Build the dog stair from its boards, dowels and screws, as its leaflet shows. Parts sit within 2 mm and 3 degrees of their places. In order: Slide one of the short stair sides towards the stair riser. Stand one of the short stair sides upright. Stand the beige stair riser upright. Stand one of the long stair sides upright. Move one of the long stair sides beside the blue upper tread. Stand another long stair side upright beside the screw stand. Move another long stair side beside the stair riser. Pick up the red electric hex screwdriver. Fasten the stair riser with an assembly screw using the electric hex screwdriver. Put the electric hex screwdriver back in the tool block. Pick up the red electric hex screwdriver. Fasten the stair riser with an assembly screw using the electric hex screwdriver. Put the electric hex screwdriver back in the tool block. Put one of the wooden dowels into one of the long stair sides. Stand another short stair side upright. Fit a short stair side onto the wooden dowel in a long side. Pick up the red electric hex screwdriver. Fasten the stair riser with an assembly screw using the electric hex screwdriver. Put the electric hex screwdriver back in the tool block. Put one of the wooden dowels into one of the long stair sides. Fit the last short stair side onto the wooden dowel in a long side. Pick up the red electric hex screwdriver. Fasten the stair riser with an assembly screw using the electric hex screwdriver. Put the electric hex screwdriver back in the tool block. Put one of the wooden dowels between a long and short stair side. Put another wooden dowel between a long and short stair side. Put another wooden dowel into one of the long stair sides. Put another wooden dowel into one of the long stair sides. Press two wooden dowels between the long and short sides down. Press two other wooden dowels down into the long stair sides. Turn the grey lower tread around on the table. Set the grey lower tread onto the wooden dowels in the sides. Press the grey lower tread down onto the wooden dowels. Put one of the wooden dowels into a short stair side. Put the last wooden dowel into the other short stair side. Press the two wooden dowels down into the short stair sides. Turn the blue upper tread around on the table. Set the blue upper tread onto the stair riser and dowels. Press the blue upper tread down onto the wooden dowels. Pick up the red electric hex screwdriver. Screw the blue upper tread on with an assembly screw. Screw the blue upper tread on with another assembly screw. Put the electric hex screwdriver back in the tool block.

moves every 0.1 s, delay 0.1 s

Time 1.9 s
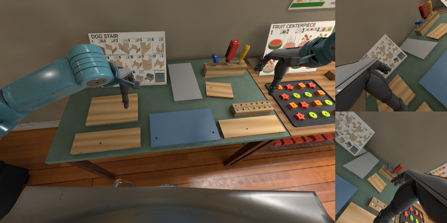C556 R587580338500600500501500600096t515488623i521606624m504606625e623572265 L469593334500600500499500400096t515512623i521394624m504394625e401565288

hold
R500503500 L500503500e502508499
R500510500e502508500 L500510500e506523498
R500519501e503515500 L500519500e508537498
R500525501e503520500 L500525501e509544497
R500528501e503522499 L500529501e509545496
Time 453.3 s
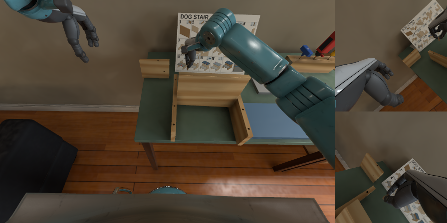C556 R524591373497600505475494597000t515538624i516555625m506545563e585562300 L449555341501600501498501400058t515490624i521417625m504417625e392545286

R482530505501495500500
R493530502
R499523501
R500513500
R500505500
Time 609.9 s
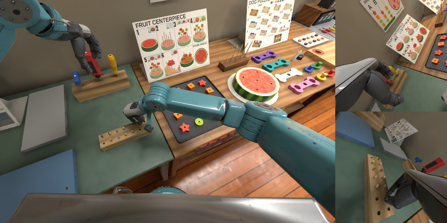C556 R472626321500600500406500535000t515538623i516555625m506544571e565577295 L446565341500600500499500400058t515490625i521416625m504417625e392554283

hold
Rm500500497
hold
Rm500500497
R500497500e501496503
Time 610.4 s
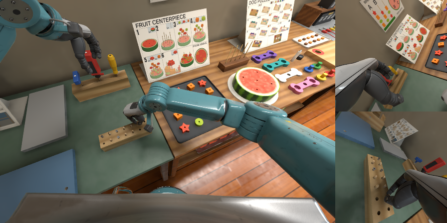C556 R472626321500600500406500535000t515538623i516555625m507544566e565577295 L446565341500600500499500400058t515490625i521416625m504417625e392554283

R500490500t502511497m500501497e502493505
R500480500e502490506
R500469500499499501500
R499459500
R500451500500500500500
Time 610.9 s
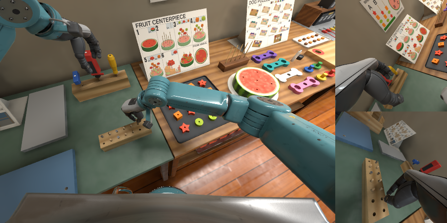C556 R472618321500600500406500535000t515538624i516556625m507545563e566573297 L446565341500600500499500400058t515490625i521416625m504417625e392553283

R500446500
R500444500
R499443500
R499443500
R500446500e494467509
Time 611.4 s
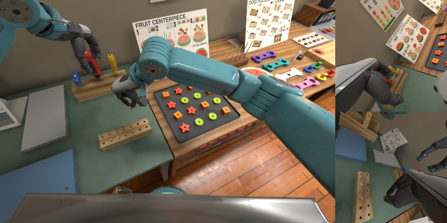C556 R472587321500600500406499535000t515538624i516556625m507545563e564557304 L446565341500600500499500400058t515490625i521416625m504417625e392554283

R500451500
R500458500
R500466500
R500476500
R500488500
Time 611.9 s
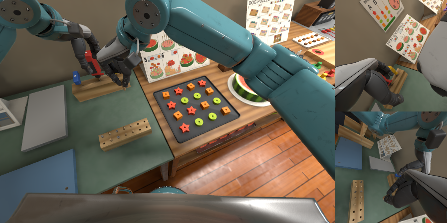C556 R472566321500600500406500535000t515538624i516556625m507545563e561546306 L446566341500600500499500400058t515490625i521416625m504417625e392554283

hold
hold
hold
B500502504
B500504511
B499508521
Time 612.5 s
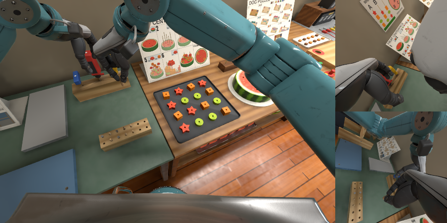C556 R472563321500600500406500535000t515538624i516556625m507545563e561544306 L446566341500600500499500400058t515490625i521416625m504417625e392554283

B499511530
B498514539
B498517548
B498521555
B498523561
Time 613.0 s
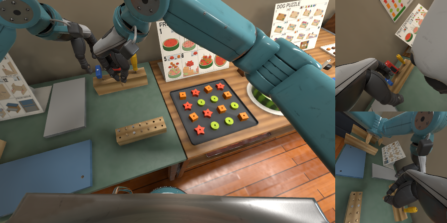C556 R472563321500600500406500535000t515538624i516556625m507545563e557544308 L446566341500600500499500400058t515490625i521416625m504417625e389554281

B497525567
B496526572
B496527576
B496528579
B496529580
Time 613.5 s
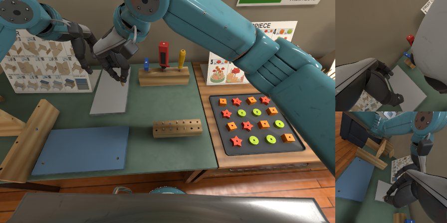C556 R472563321500600500406500535000t515538624i516556625m507545563e561544306 L446566341500600500499500400058t515490625i521416625m504417625e392554283

B496530580
B496530580
B496529578
B496527575
B496525571
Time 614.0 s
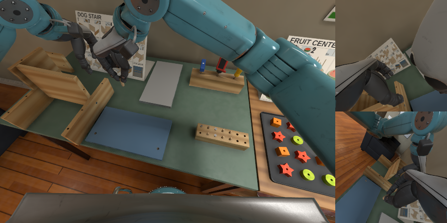C556 R472563321500600500406500535000t515538624i516556625m507545563e561544306 L446566341500600500499500400058t515490625i521416625m504417625e392554283

B497524566
B497522559
B498519552
B498516545
B499513536
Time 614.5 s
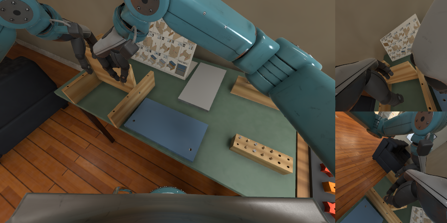C556 R472563321500600500406500535000t515538624i516556625m507545563e561544306 L446566341500600500499500400058t515490625i521416625m504417625e392554283

B499510527
B500507518
B500503509
hold
hold
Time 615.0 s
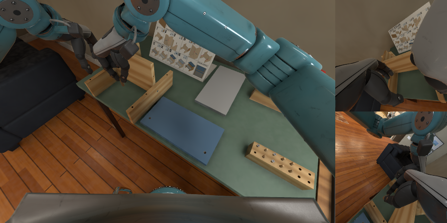C556 R472563321500600500406500535000t515538624i516556625m507545563e561544306 L446566341500600500499500400058t515490625i521416625m504417625e392554283

hold
hold
R505505511500503500500
R512511524500507501500
R518517535501510501500
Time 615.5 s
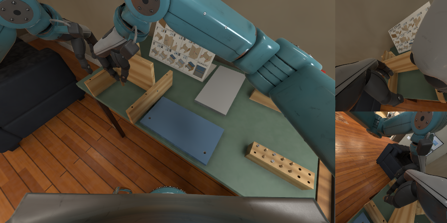C556 R473564323500600500407500536000t515538624i516556625m507545563e562545306 L446566341500600500499500400058t515490625i521416625m504417625e392554283

R520519541501511501500
R522520544501513501500
R523521545501513501500
R523522546501513501500
R523522546501513501500
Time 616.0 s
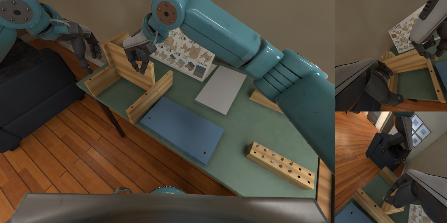C556 R483574343498600501416498554000t515538624i516556625m507545563e568550306 L446566341500600500499500400058t515490625i521416625m504417625e392554283

R523522546501514502500t503511496
R523521546502514502500
R523522546502513501500
R522521545501513501500
R520523544501513501500
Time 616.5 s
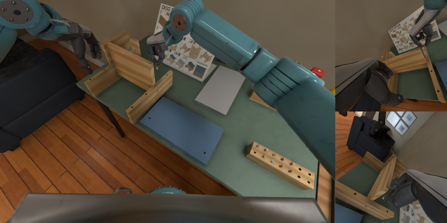C556 R496586370496600503433495574000t516538624i516556625m507545563e568554305 L446566341500600500499500400058t515490625i521416625m504417625e392554283

R519525540502512501500
R513529528502508501500
R507531515501504500500
R502528505
R499522501
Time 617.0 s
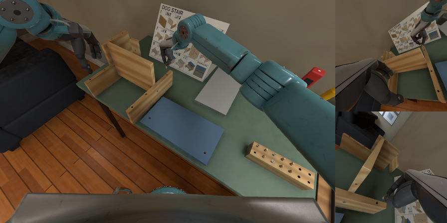C556 R503599385495600504445494583000t516538624i516556625m507545563e561555304 L446566341500600500499500400058t515490625i521416625m504417625e392554283

R499513500
hold
hold
hold
R500502500
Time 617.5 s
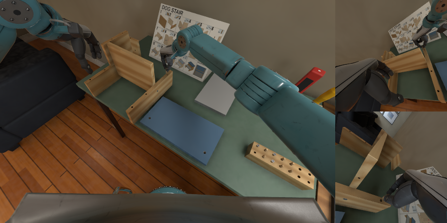C556 R503605385496600505445494583000t516538624i516556625m507545563e560558303 L446566341500600500499500400058t515490625i521416625m504417625e392554283

R500505500500501501500
R500506500
R500506500t501510496
hold
hold
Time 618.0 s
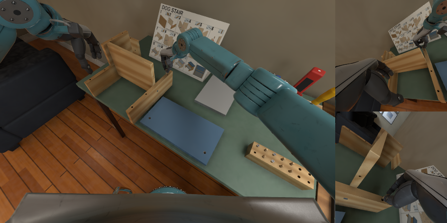C556 R503608385495600505446493584000t516538624i516556625m507545563e560559303 L446566341500600500499500400058t515490625i521416625m504417625e392554283

hold
hold
R500502500
R500503500
R500504500
R500504500
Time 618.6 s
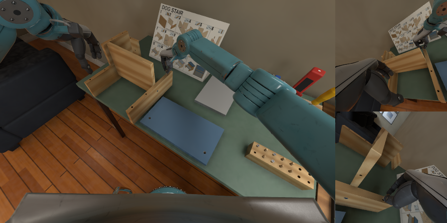C556 R503609385495600505446493584000t516538623i516555625m507545563e559559303 L446566341500600500499500400058t515490625i521416625m504417625e392554283

R500505500
hold
hold
R501504500500500499500
hold
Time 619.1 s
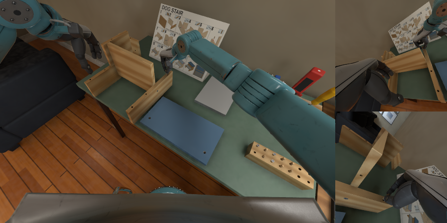C556 R503609385495600505446493584000t516538623i516555625m507545563e559559303 L446566341500600500499500400058t515490625i521416625m504417625e392554283

hold
hold
R501505500
hold
R501504500t500510497
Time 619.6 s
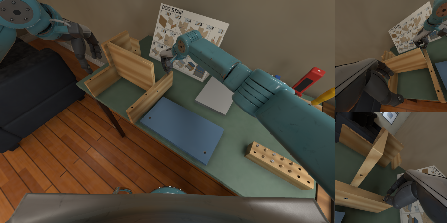C556 R503609385495600506446492584000t516538623i516555625m507545563e559559303 L446566341500600500499500400058t515490625i521416625m504417625e392554284

R501503499
hold
R500502500
R500501501
hold
